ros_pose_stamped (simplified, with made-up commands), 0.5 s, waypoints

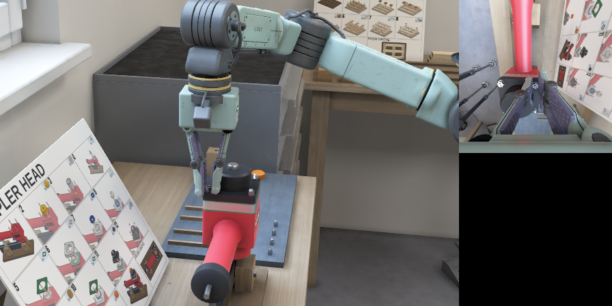R 748 185 200, 0 0 -100, 97 -23 0, 10. Base. Camera 843 1219 628, -11 -93 -34, -99 11 3
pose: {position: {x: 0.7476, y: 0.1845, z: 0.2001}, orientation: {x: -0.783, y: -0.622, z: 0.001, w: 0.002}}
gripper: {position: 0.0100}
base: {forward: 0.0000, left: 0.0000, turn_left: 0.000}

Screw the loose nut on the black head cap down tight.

pose: {position: {x: 0.7536, y: 0.1792, z: 0.1999}, orientation: {x: -0.983, y: -0.184, z: 0.001, w: -0.001}}
gripper: {position: 0.0147}
base: {forward: 0.0001, left: 0.0000, turn_left: 0.000}
